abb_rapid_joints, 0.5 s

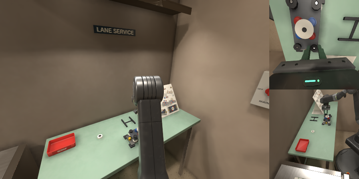R joints -22 38 74 0 67 -123, 586 145 63, 0 0 -100, 57 82 0, 26. Torso joints 344. Base. Camera -79 28 606, 90 27 -35, 29 -96 0
MoveAbsJ [-22.2,38.3,74.4,0.1,67.1,-123.4], vmax, fine, tool0;
g_MoveTo 25.7;
Set_torso [343.9];
Set_base [0.0,0.0,0.0];

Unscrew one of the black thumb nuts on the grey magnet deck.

MoveAbsJ [-22.3,38.1,74.6,0.0,66.7,-166.9], vmax, fine, tool0;
g_MoveTo 40.7;
Set_base [0.1,0.1,0.0];
